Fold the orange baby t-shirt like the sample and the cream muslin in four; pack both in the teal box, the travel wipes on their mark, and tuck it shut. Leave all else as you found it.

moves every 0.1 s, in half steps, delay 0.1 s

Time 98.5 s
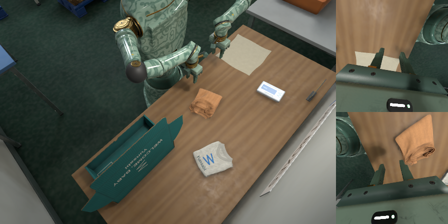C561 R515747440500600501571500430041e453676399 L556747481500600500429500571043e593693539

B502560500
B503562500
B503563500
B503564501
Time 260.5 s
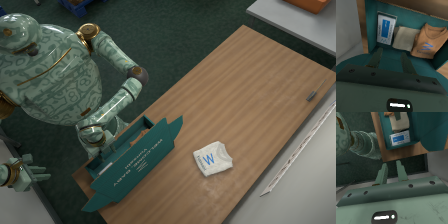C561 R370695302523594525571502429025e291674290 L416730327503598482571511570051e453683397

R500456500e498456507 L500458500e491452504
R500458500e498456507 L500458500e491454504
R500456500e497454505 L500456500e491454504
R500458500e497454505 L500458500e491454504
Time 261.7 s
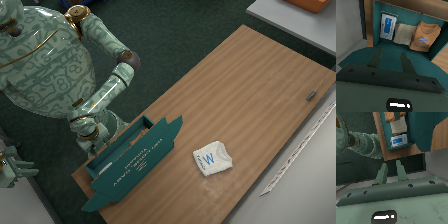C561 R371678301523594525571502429025e290653293 L416713326503599483571510570051e448661399

L501496502
R500498500 L505496505501494502500
R501500498 L511496512501490502497
R504500499 L515494519501484504500
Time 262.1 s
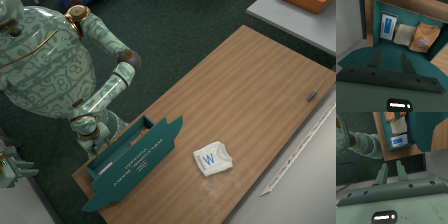C561 R370678301523594525571501429025e290653293 L417713327502599483569510572051e449661400

R504502499 L521490525501478504497
R505504497 L528490530502472506500
R507504494 L532490535503470505500
R509504494498500501500 L532488537503468505500
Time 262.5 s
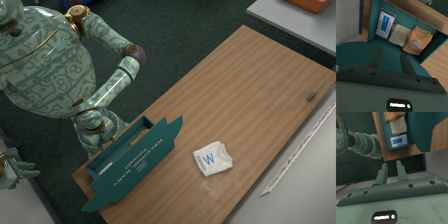C561 R372679301523594525571502429025e291653292 L422711333502599484555512583047e453659404

R511506493 L532488537504468507497
R511508493 L535490538502468508500
R511506493 L535490538502468506500
R513506493 L535488538503468505500
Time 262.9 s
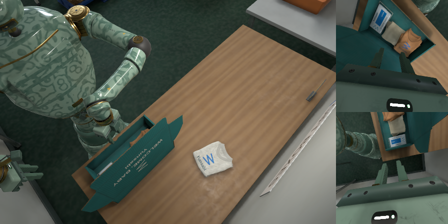C561 R374680299523594525571501429025e293654292 L428709340501599486536513592044e459656412

R512508491498500501500 L535488540504468507497
R512508491 L537490540504468507500
R514508490 L540492541502468508497
R514508490 L542492543502470508500
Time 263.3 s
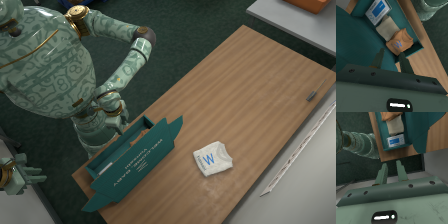C561 R377682297523594524571501429025e296655292 L437707349499599488509512599038e465653421

R515508488498500501500 L544490542503470510500
R515508488 L547490544503470510500
R517510487499500502500 L549490543501470510497
R519510487 L550490543501468510500
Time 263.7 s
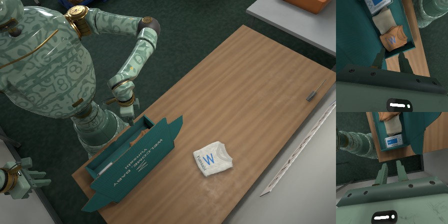C561 R380685294522595524571501430025e299656291 L447705359495599488485511598035e469652433

R519510485498500501500 L552490542501468510500
R521512484498500501500 L554492542501470510500
R522514482 L556492539503470510497
R524516481498500501500 L557494535503470510500
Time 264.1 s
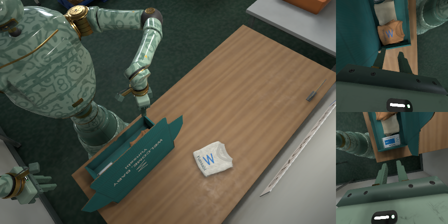C561 R385687291521595523571501430025e304657291 L458703368490599486462509592032e471651445

R526516481 L556494531501470510500
R527516478498500501500 L555496527501470510500
R529520478497500503500 L556498523500472508497
R536526472 L565498512500478508500
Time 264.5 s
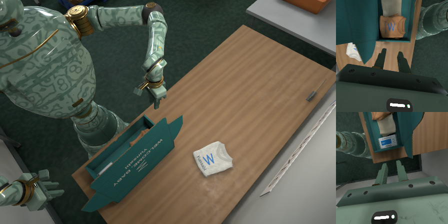C561 R391691286520595522571501430025e310659291 L470702374486598485442504581029e472651454

R541530468496500501500 L574498499500482506497
R545536466496500501500 L578500484498484507500
R545538466497500503500 L575500472498486507500
R538532471496500501500 L559504464499490502500
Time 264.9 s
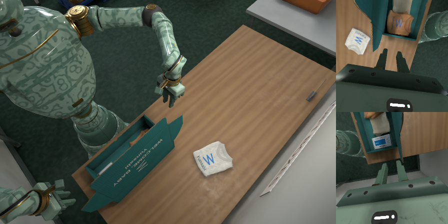C561 R400698279518596520571501430025e321661292 L486702373482597481431501572026e472652452

R529526476 L543508460500496500500
R518518483 L526508466
R510512489 L514506476
R505504497 L505504486
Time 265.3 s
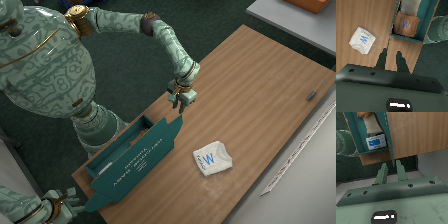C561 R406704275518596519571501430025e330663294 L495704366481596481429500570026e471653440

hold
hold
R498498501
L500498500
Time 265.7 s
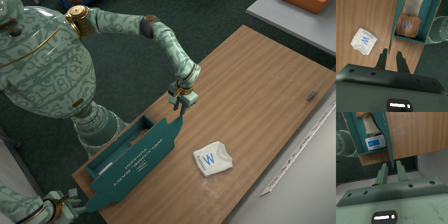C561 R406704274518597519571500430025e331663295 L495704365481596481429500570026e470653438

hold
R501502502 L500502500
R501506502 L499506496500500500497
R503512503 L498512494
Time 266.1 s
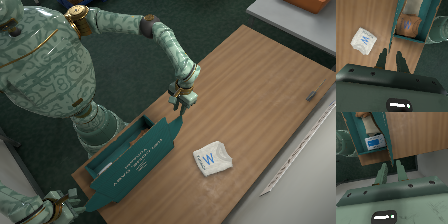C561 R406704274518597519571500430025e331663295 L496705365482596481429500570026e470654438

R503518505500502500495 L498518492502500499497
R504522507 L498524492
R506526507498502499493 L496528493500502500497
R506528507 L494528493499502498500
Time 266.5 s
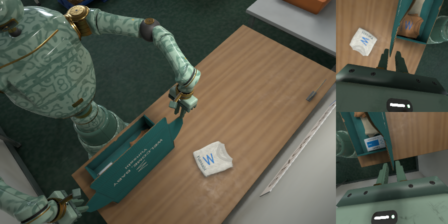C561 R407708275518597519571500429020e331665295 L496709363482597482429500570020e470655436

R503526505500500500500 L495524495
R503520505 L495520497
R503516503 L495516497
R501508502 L498508499
